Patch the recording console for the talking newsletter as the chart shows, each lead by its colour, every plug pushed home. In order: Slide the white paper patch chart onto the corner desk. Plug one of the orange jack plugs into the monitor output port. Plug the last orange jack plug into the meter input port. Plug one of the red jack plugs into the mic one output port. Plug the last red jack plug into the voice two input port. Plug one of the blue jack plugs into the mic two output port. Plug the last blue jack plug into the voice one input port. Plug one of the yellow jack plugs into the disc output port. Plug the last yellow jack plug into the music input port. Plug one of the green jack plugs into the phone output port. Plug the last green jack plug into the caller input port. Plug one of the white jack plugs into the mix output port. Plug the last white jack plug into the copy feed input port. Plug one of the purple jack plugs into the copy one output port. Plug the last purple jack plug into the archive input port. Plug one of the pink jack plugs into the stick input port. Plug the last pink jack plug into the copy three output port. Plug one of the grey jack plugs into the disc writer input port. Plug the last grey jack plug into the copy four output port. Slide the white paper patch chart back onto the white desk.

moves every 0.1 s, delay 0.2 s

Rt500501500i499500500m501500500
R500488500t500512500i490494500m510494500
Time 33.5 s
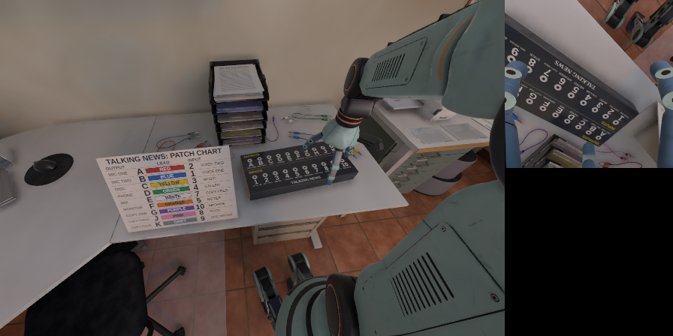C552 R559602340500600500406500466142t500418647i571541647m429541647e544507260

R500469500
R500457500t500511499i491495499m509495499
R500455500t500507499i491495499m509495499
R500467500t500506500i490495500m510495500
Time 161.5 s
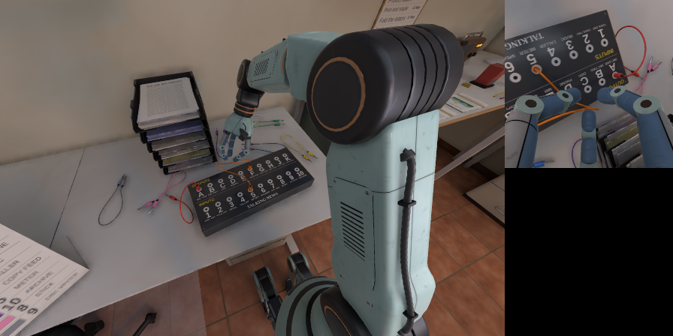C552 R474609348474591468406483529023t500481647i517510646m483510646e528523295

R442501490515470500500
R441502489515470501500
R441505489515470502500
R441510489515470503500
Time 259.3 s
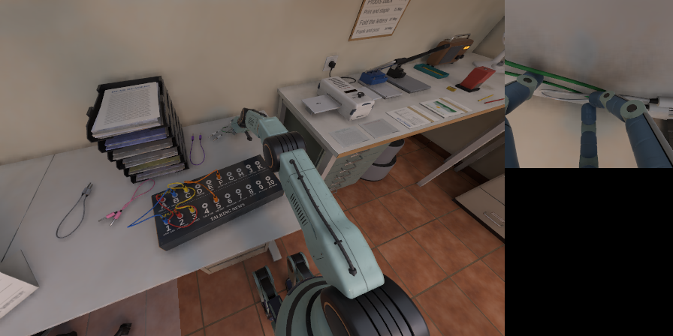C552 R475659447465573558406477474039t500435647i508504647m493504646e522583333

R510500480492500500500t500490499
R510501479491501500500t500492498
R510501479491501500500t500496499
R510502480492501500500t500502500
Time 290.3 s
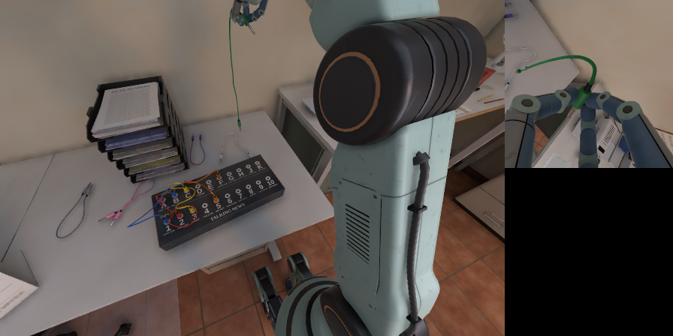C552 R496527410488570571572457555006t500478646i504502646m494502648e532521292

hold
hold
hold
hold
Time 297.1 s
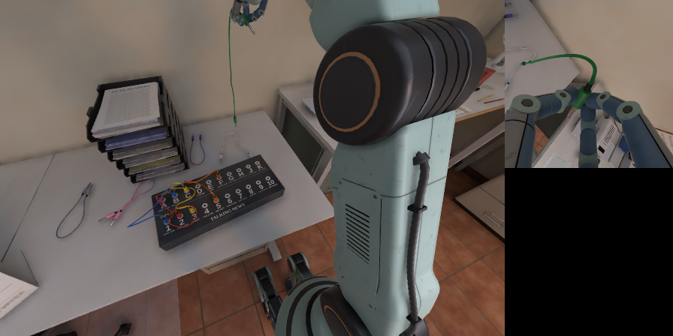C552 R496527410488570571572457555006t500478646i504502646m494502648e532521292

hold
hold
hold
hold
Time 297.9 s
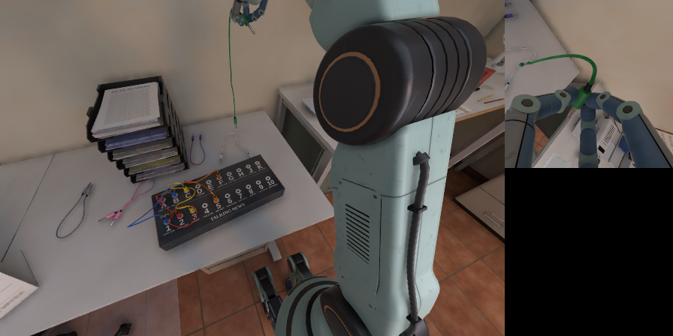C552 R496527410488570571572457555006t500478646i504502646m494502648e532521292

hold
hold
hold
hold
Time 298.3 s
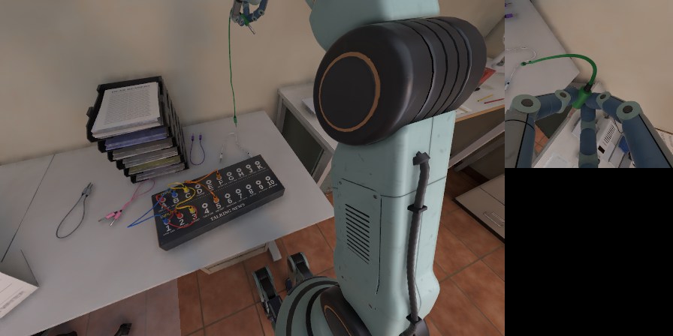C552 R496527410488570571572457555006t500478646i504502646m494502648e532521292

hold
hold
hold
hold
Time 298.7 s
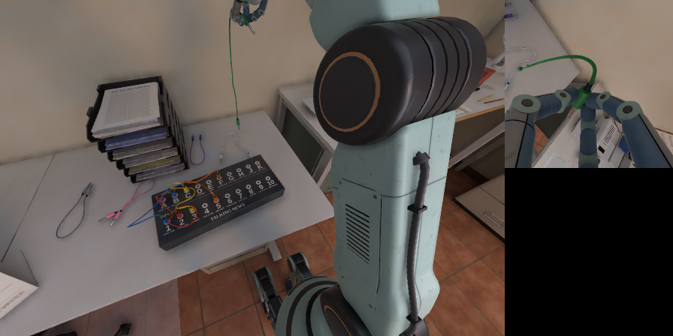C552 R496527410488570571572457555006t500478646i504502646m494502648e532521292

hold
hold
hold
hold
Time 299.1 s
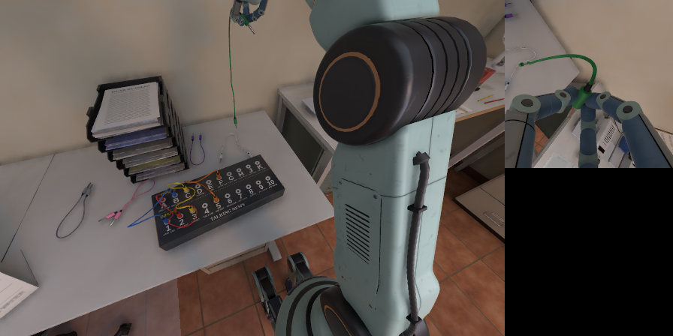C552 R496527410488570571572457555006t500478646i504502646m494502648e532521292

hold
hold
hold
hold
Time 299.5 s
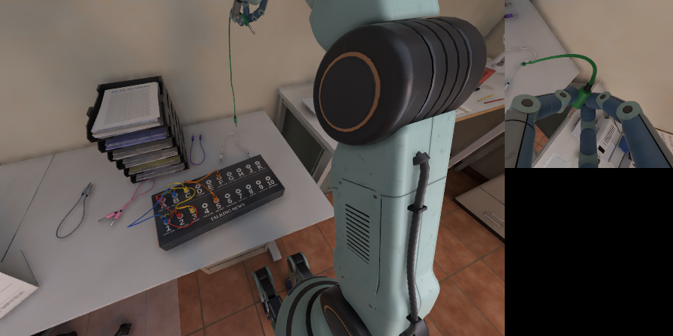C552 R496527410488570571572457555006t500478646i504502646m494502648e532521292

hold
hold
hold
hold
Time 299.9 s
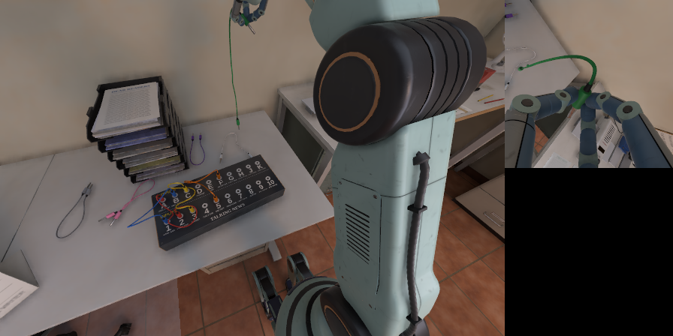C552 R496527410488570571572457555006t500478646i504502646m494502648e532521292

hold
hold
hold
hold
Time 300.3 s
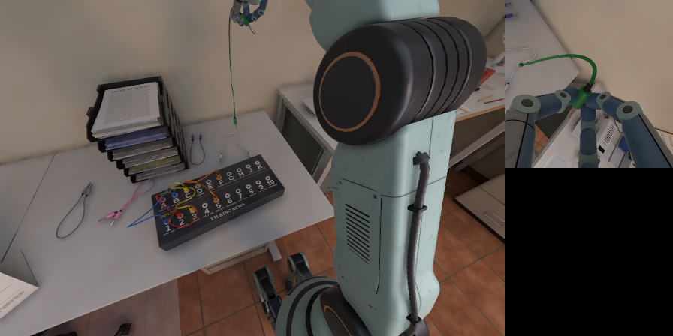C552 R496527410488570571572457555006t500478646i504502646m494502648e532521292

hold
hold
hold
hold
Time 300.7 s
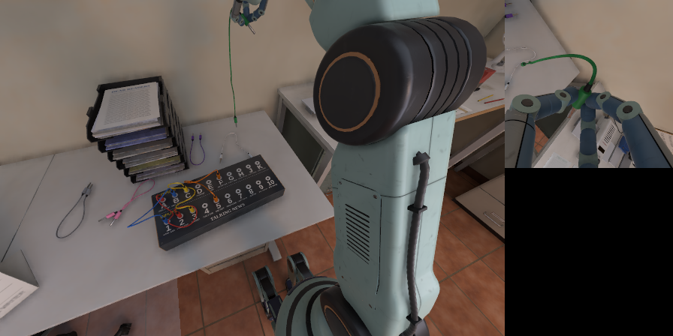C552 R496527410488570571572457555006t500478646i504502646m494502648e532521292

hold
hold
hold
hold
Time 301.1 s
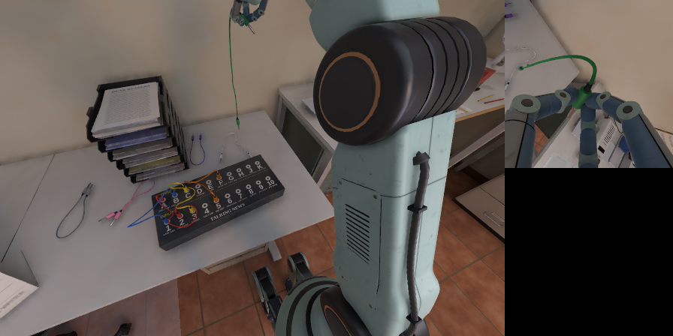C552 R496527410488570571572457555006t500478646i504502646m494502648e532521292

hold
hold
hold
hold
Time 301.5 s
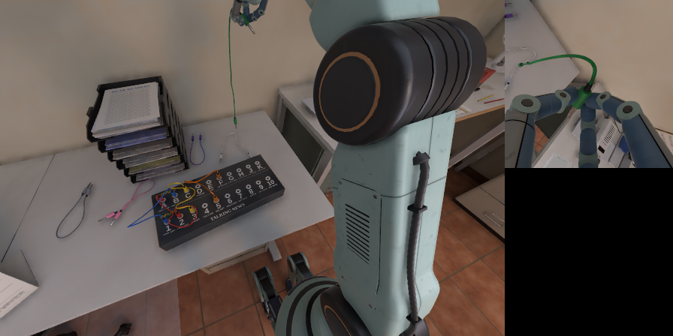C552 R496527410488570571572457555006t500478646i504502646m494502648e532521292

hold
hold
hold
hold
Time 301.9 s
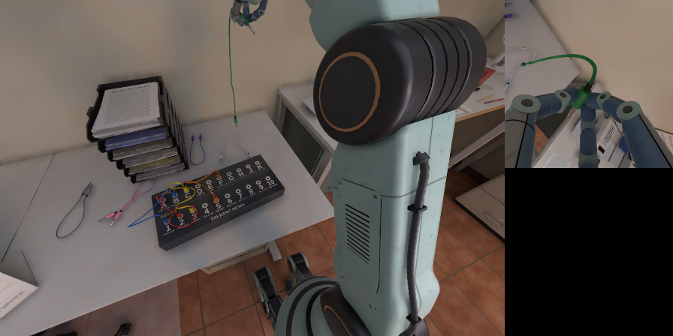C552 R496527410488570571572457555006t500478646i504502646m494502648e532521292

hold
hold
hold
hold
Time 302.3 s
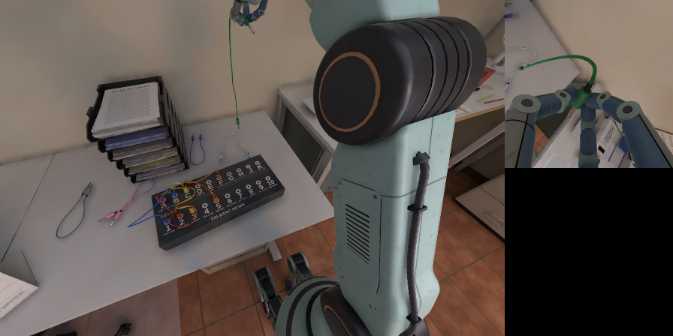C552 R496527410488570571572457555006t500478646i504502646m494502648e532521292

hold
hold
hold
hold
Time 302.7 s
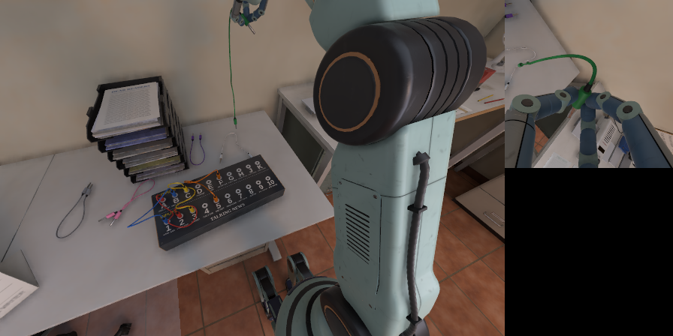C552 R496527410488570571572457555006t500478646i504502646m494502648e532521292

hold
hold
hold
hold
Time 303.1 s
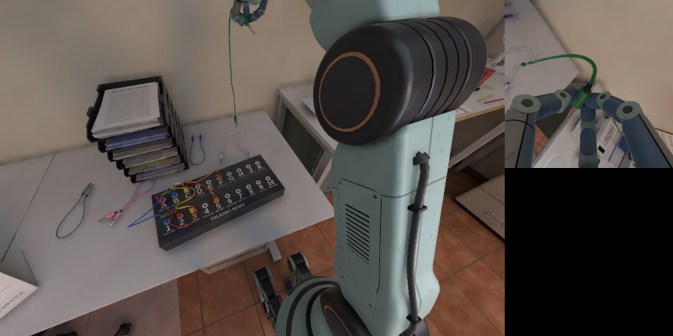C552 R496527410488570571572457555006t500478646i504502646m494502648e532521292

hold
hold
hold
hold
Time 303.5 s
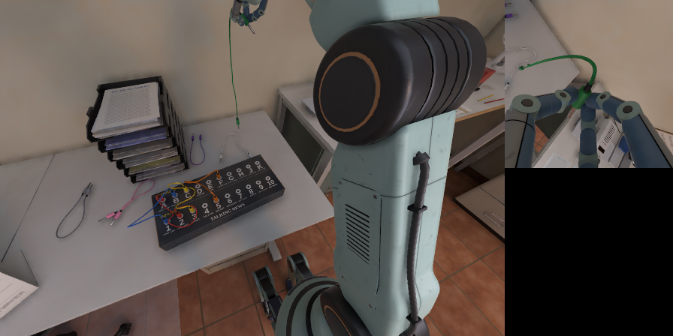C552 R496527410488570571572457555006t500478646i504502646m494502648e532521292

hold
hold
hold
hold
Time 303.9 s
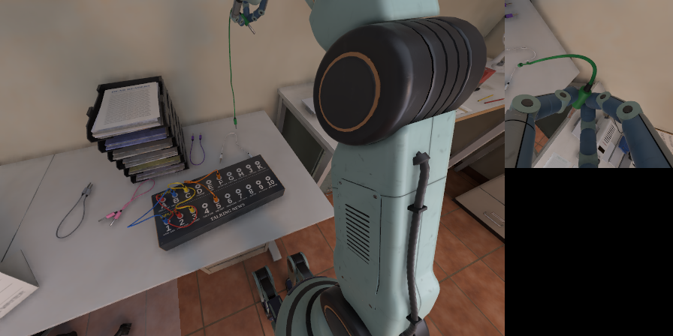C552 R496527410488570571572457555006t500478646i504502646m494502648e532521292

hold
hold
hold
hold
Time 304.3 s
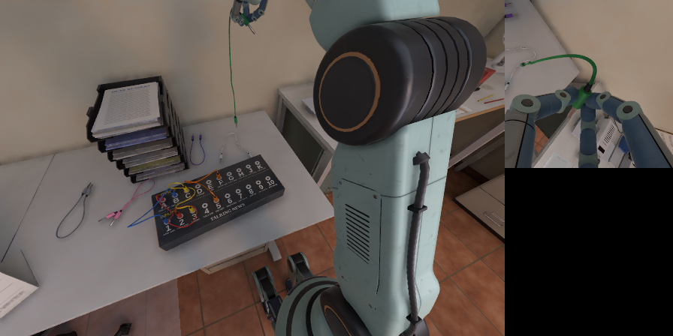C552 R496527410488570571572457555006t500478646i504502646m494502648e532521292

hold
hold
hold
hold
